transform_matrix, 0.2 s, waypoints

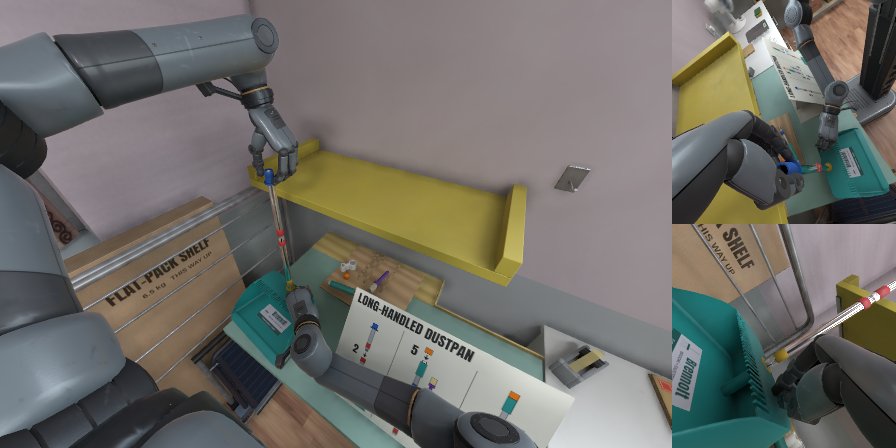R 450 340 918, 60 26 -76, 40 73 56, 0, tips 13 46 120, 24 52 125, 6 54 126, -13 47 121. L 480 410 1320, -5 36 -93, -11 92 36, 19, tips 24 -31 123, 26 -69 125, 6 -65 123, -14 -61 121. Head 29 38. Camera 123 39 1556, 69 38 -61, 48 -88 0
right matrix: -0.692 0.397 0.603 0.450 0.639 0.726 0.255 0.340 -0.336 0.562 -0.756 0.918; gripper: 0.000; thumb: 0.013 0.046 0.120; index: 0.024 0.052 0.125; middle: 0.006 0.054 0.126; ring: -0.013 0.047 0.121
left matrix: -0.993 -0.110 -0.045 0.480 -0.119 0.925 0.361 0.410 0.002 0.364 -0.931 1.320; gripper: 0.019; thumb: 0.024 -0.031 0.123; index: 0.026 -0.069 0.125; middle: 0.006 -0.065 0.123; ring: -0.014 -0.061 0.121
head: 0.504 0.664

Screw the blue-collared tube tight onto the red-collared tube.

right matrix: -0.695 0.404 0.594 0.452 0.634 0.734 0.244 0.339 -0.338 0.547 -0.766 0.907; thumb: 0.017 0.045 0.121; index: 0.024 0.046 0.124; middle: 0.006 0.048 0.124
left matrix: -0.993 -0.110 -0.049 0.483 -0.120 0.924 0.364 0.413 0.005 0.367 -0.930 1.328; gripper: 0.040; thumb: 0.020 -0.017 0.124; index: 0.027 -0.079 0.125; middle: 0.006 -0.077 0.124; ring: -0.015 -0.072 0.121
